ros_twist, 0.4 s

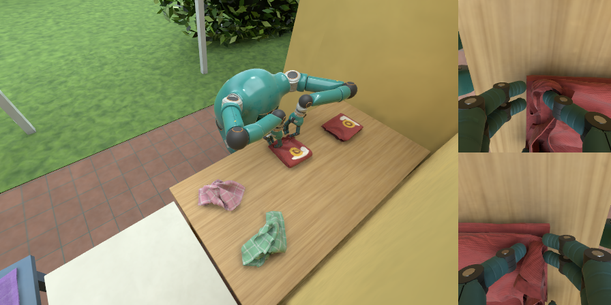R 307 -76 843, -4 16 -99, -100 1 5, 19, tips 0 -19 145, 12 17 147, -12 17 146. L 301 60 844, -5 -15 -99, 100 -2 -5, 19, tips 0 18 145, 12 -18 147, -12 -17 147. Base. Camera 822 -808 1763, -51 40 -76, 60 80 2

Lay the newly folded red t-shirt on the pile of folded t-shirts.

right_twist: {linear: {x: -0.019, y: -0.004, z: 0.008}, angular: {x: 0.00, y: 0.09, z: 0.02}}
right_gripper: {position: 0.019}
right_thumb: {thumb_x: 0.000, thumb_y: 0.000, thumb_z: 0.000}
right_index: {index_x: 0.000, index_y: 0.000, index_z: 0.000}
right_middle: {middle_x: 0.000, middle_y: 0.000, middle_z: 0.000}
left_twist: {linear: {x: -0.019, y: 0.003, z: 0.008}, angular: {x: 0.01, y: 0.11, z: -0.02}}
left_gripper: {position: 0.018}
left_thumb: {thumb_x: 0.000, thumb_y: 0.000, thumb_z: 0.000}
left_index: {index_x: 0.000, index_y: 0.003, index_z: 0.000}
left_middle: {middle_x: 0.000, middle_y: 0.000, middle_z: 0.000}
cmd_vel: {linear: {x: 0.000, y: 0.000}, angular: {z: 0.000}}
